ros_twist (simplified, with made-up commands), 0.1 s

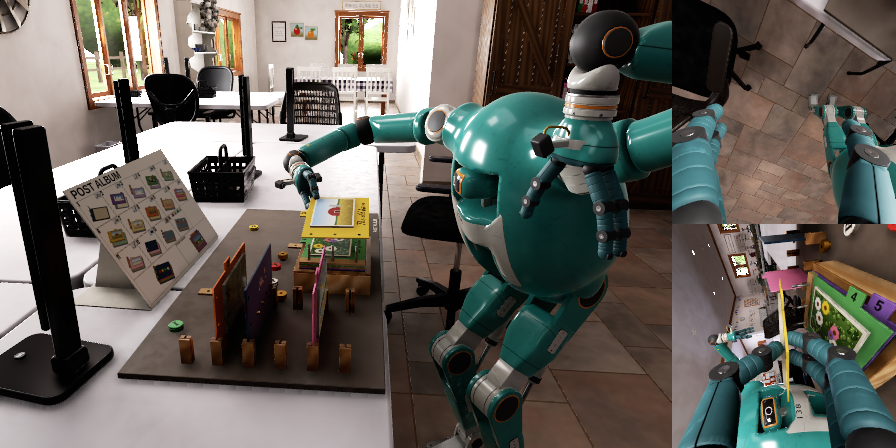R 473 -208 917, 4 98 -18, -9 -18 -98, 1, tips 0 -9 144, 12 9 146, -12 9 146. L 319 424 1053, 0 0 -100, 0 -100 0, 126, tips 0 75 145, 12 -74 147, -12 -74 147. Base. Camera 826 863 1275, -33 -87 -35, -94 35 1

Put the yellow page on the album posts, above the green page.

right_twist: {linear: {x: 0.009, y: -0.012, z: -0.035}, angular: {x: -0.12, y: -0.01, z: 0.00}}
right_gripper: {position: 0.000}
right_thumb: {thumb_x: 0.000, thumb_y: 0.000, thumb_z: 0.000}
right_index: {index_x: 0.000, index_y: 0.000, index_z: 0.000}
right_middle: {middle_x: 0.000, middle_y: 0.000, middle_z: 0.000}
left_twist: {linear: {x: 0.000, y: 0.000, z: 0.000}, angular: {x: 0.00, y: 0.00, z: 0.00}}
left_gripper: {position: 0.126}
left_thumb: {thumb_x: 0.000, thumb_y: 0.000, thumb_z: 0.000}
left_index: {index_x: 0.000, index_y: 0.000, index_z: 0.000}
left_middle: {middle_x: 0.000, middle_y: 0.000, middle_z: 0.000}
cmd_vel: {linear: {x: 0.000, y: 0.000}, angular: {z: 0.00}}
